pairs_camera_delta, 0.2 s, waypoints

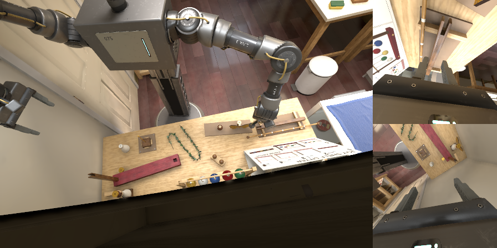R -466 -21 567, 14 37 92, -20 92 -34, 92. L 497 -10 1032, 60 22 77, -18 -90 40, 34. Base. Camera 1104, -14 -37 -92

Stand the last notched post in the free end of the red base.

R: position x=-1 y=+1 z=+0 | L: position x=+5 y=+1 z=+5 rotation rx=+0.7 ry=+1.0 rz=+1.1 | base forward=+0 left=+0 turn_left=+0.0
